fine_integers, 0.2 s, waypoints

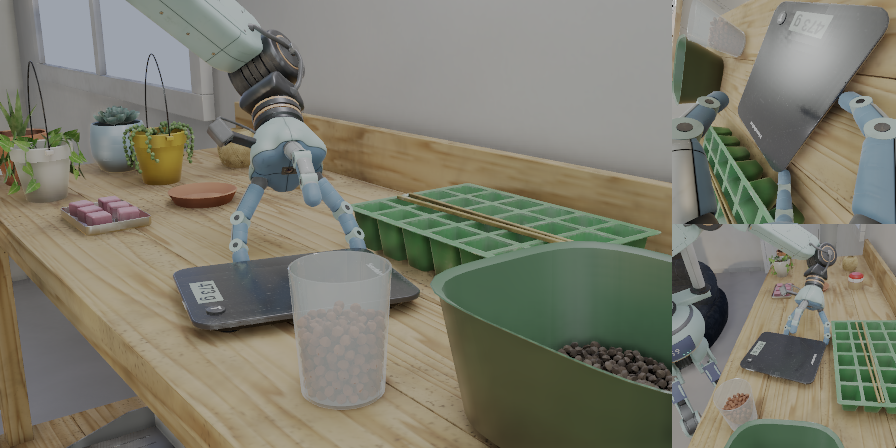R 453 324 43, 34 -67 -66, -29 59 -75, 136, tips 0 -75 146, 64 38 146, -68 40 145. Camera 673 -503 289, -21 94 -26, 98 21 -3
45319,32351,4297,-6207,26264,-11931,13606,0,-7483,14642,6437,3751,14627,-6789,3993,14525

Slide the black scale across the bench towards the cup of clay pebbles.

45832,30390,4327,-5152,26700,-12258,12116,0,-7435,14603,6431,3731,14635,-6257,3467,14718
